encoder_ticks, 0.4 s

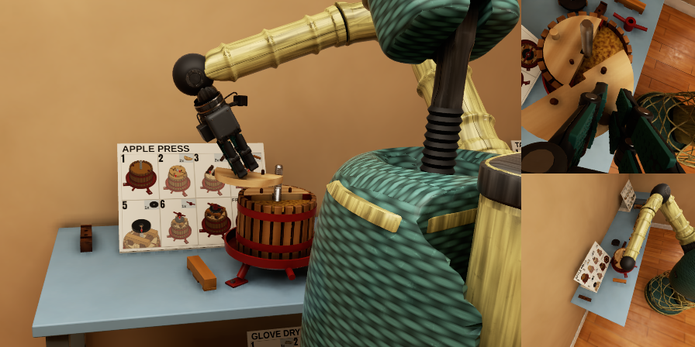R joints 139 17 57 105 -52 -100 -12, 605 -50 296, -11 -50 -86, -98 21 1, 14. Torso joints 483. Camera -387 574 591, 80 -54 -26, -55 -83 5
3628,2238,2702,3241,1458,912,1916,14,483

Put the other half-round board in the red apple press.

3651,2315,2718,3353,1359,931,1776,0,483
